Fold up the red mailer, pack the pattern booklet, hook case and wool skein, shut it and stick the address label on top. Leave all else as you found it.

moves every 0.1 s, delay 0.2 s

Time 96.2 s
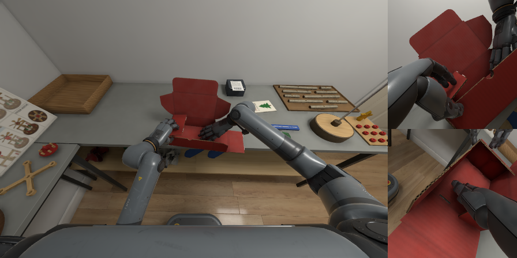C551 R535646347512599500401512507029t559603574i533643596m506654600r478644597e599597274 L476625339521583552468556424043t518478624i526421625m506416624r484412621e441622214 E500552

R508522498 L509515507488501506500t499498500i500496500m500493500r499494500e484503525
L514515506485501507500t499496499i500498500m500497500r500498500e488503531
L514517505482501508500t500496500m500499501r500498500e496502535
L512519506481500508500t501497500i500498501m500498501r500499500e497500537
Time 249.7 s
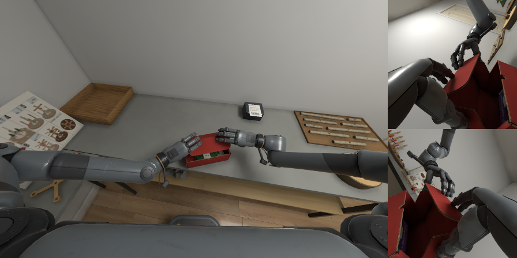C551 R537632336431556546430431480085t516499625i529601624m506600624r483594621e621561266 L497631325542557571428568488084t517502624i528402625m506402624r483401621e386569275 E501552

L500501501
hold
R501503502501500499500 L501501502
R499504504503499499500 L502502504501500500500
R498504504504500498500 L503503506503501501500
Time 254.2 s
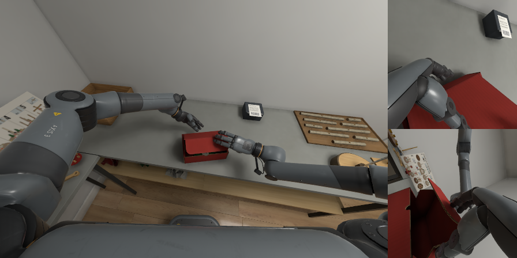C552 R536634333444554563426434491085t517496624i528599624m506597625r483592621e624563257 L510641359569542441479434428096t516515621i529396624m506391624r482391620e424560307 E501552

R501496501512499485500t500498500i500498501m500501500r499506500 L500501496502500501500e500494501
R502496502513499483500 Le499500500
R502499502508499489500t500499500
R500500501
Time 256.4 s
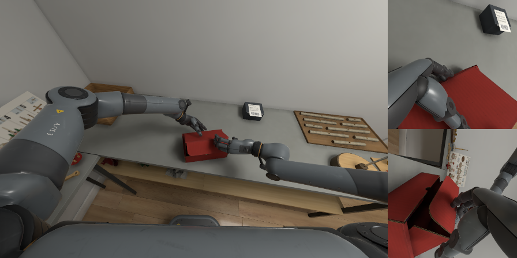C551 R538632334467544583406487470086t517495624i528598625m506598625r483598621e627559250 L513643355566548442479438425096t516515621i529396624m506391624r482389620e425557307 E501552

R496512496519501502500 L500501498502501501500
R495511498521500503500i500499500 L500501498502501501500r500503501
R494511500519500502500i500501499 L501501498502501501500
R494513501515501502500i500502499 L501501498503501501500m500501500r500504501
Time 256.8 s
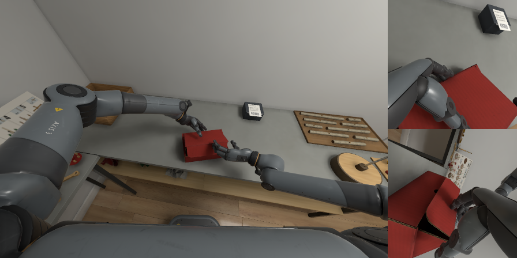C551 R537638331466525591406491468085t517495624i528594626m506598625r483598621e626569246 L513643354564551443479440423096t516515621i529395624m506391624r482390620e425555308 E501552

R494513502512501502500i500502499 L501502497504502502500
R496512502510501501500i500501500e492518504 L501503495506502503500r500505501
R497510500508501501500 L503503494508502504500m500502501
R499506499504501500500 L503504494510503504500
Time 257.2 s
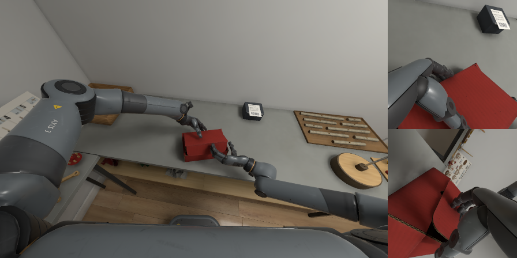C551 R535642331466504594406495466087t517495624i528598624m506598625r483598621e622579245 L513644354561557445479445419096t516514621i529395624m506390623r482390620e426553308 E501552

R500504498500501499500 L503505493510503504500m500503501r500505501
R500502498497501499500 L503505494509502503500i500496498r500504501
R500500498497501500500i500497501 L502504495506501503500t499508497i500504502m500503501r500505501
R500499499 L501503496503501502500
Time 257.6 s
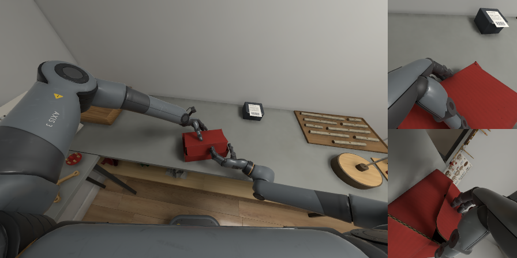C552 R535644330466500594406497466087t517495624i528599624m506598625r483598621e621582246 L514645352556568453479457412096t517515621i529395624m506391624r482393620e430543309 E501552

Lm500502500
Lt499494501i499511501m500509500
Ri500496501
Lt500491503i499511501m500509501
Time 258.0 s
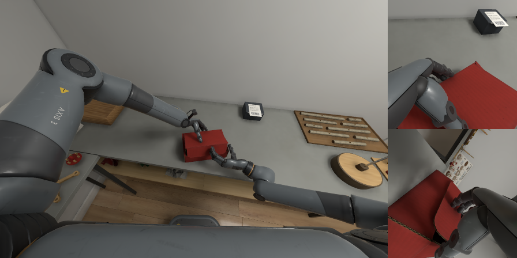C552 R535644329466502594406496467087t517495624i528599625m506598625r483598621e621582245 L514646352555571456479460411096t517522618i529396624m506393624r482396621e436538310 E501552

Lt500493502i499509501r500501500
R499498502499500500500 L500502498497500499500
R499497502 L499501500494499498500r500501500
R498494502499500501500i500495500 L498500502491499497500r500501500
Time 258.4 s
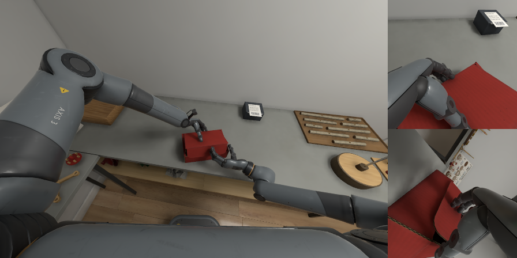C551 R535644329466503594406496466087t517495624i528599625m506598625r483598621e621581245 L514646352555571456479460411096t517515620i528403624m506397624r482398621e436538310 E501552

R498492503498500501500 L496498504489498496500
R499491505 L496497505487497496500r500501500
R500490505499501500500 L497497505488497496500r500501500
R500493504 L498498503493498497500
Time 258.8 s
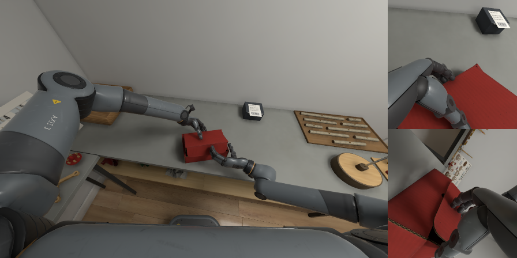C552 R534642329465505594406495466086t517495624i528598624m506598625r483598621e622580245 L513645354560561448479450416092t517512621i528407625m506399625r483399621e427548308 E501552

Ri500497501
Lr500502500
R500500500500500500500i500498501 L500500500t500499500i500503500m500508500
Lt500496502i500505500
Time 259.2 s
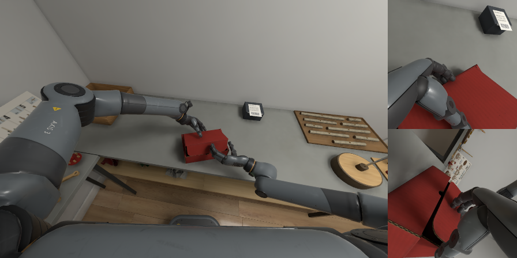C552 R534640330466506594406495466086t517495624i528597625m506598625r483598621e623578245 L513644355563555445480443420090t517511623i528409625m506399625r483399621e425554307 E501552

Li500504500r500502501
hold
Ri500499501 Lt500495501i500504499m500509500
Lt499500500i501486499m500497500r500499500
